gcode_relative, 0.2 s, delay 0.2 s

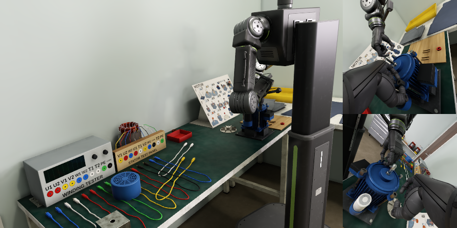R 323 -90 189, -2 10 -99, -20 98 10, 10, tips 14 23 91, 15 56 92, 5 36 62, -8 34 55, -18 33 50. L 201 -10 168, 9 -5 -99, -87 49 -10, 10, tips 14 -24 90, 14 -55 92, 5 -37 62, -8 -34 56, -18 -33 50. Base. Camera -779 1151 627, 81 -50 -29, -55 -83 -8

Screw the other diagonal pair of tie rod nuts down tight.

T1 G91 G1 X-3.2 Y2.1 Z-3.0 A-0.1 B0.1 C-7.3 S6.4
T1 M100 (thumb) -0.1 1.2 0.8
T1 M100 (index) -1.0 1.2 0.8
T1 M100 (middle) 0.0 0.2 1.6
T1 M100 (ring) 0.0 -0.2 1.4
T2 G91 G1 X0.0 Y0.0 Z0.0 A0.0 B0.0 C0.0 S10.5
